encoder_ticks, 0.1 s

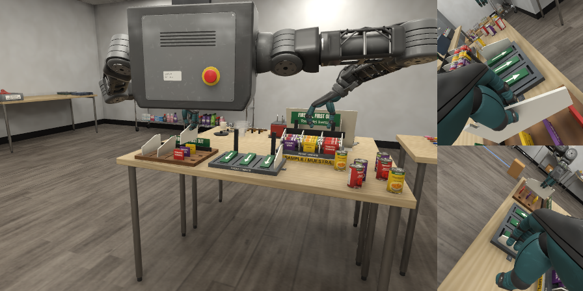R joints 50 98 -63 113 -53 64 102, 373 -398 237, 0 0 -100, 14 99 0, 49, tips 15 15 124, 21 79 126, 4 79 125, -13 79 122. L joints 59 41 -60 75 102 -81 -76, 563 206 167, 0 -1 -100, 18 98 -1, 0, tips 15 -40 124, 25 -53 125, 7 -54 125, -10 -43 56. Torso joints 397. Base. Camera -834 -244 431, 95 21 -24, 21 -98 0
2621,3161,1333,3338,1444,2781,3212,49,15,15,124,21,79,126,4,79,125,-13,79,122,2716,2518,1360,2897,3209,1128,1182,0,15,-40,124,25,-53,125,7,-54,125,-10,-43,56,397,0,0,2048

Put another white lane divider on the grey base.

2621,3161,1333,3338,1444,2781,3212,49,15,15,124,21,79,126,4,79,125,-13,79,122,2706,2470,1351,2927,3176,1169,1246,0,21,-81,98,18,-32,114,4,-32,111,-10,-42,56,397,0,0,2048
